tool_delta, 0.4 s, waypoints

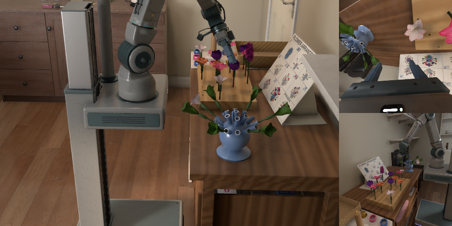R 259 644 1757, 39 81 -43, 25 36 90, 77. Base. Camera 889, 0 45 89, 100 0 0

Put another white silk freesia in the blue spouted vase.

R511522474484533532500 B500500500
